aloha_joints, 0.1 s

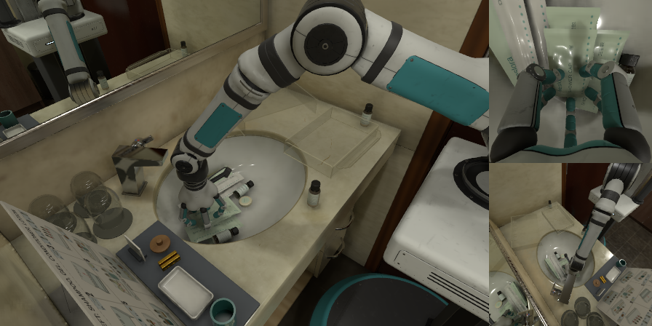R joints -24 61 82 -8 36 -84, 627 232 697, 5 -6 -100, -41 91 -8, 50, tips 0 -29 147, 34 -11 146, 20 28 146, -20 29 146, -34 -11 147. Torso joints 643. Base. Camera 149 565 1416, 50 -54 -68, -76 -65 -4
[-0.419, 1.065, 1.424, -0.135, 0.632, -1.470, 0.32, 0.000, -0.029, 0.147, 0.034, -0.011, 0.146, 0.020, 0.028, 0.146, -0.020, 0.029, 0.146, -0.034, -0.011, 0.147, 0.643, 0.000, 0.000, 0.000]

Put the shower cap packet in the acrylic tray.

[-0.419, 1.065, 1.424, -0.135, 0.632, -1.470, 0.26, 0.000, -0.024, 0.147, 0.030, -0.010, 0.146, 0.017, 0.024, 0.146, -0.018, 0.025, 0.146, -0.029, -0.009, 0.147, 0.643, 0.000, 0.000, 0.000]
